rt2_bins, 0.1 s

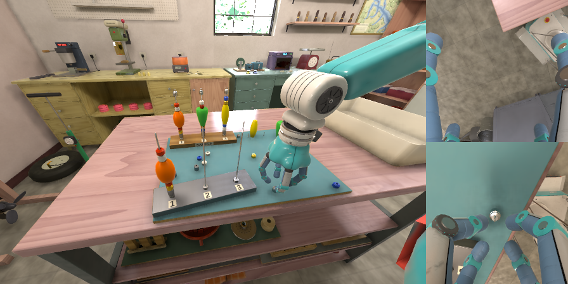R 269 -310 58, -1 0 -100, -69 73 0, 28, tips 0 -21 123, 21 0 123, 0 20 124, -21 0 124. L 476 258 403, 0 0 -100, 0 -100 0, 126, tips 0 73 123, 73 0 123, 0 -73 123, -73 0 123. Base. Head -32 34. Camera 151 -46 340, 70 -43 -57, -52 -85 0

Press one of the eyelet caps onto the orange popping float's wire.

0 128 127 127 128 128 128 197 128 128 128 128 128 128 128 128 128 128 128 128 128 128 128 128 128 128 0 128 128 128 128 128 128 128 128 128 128 128 128 128 128 128 128 128
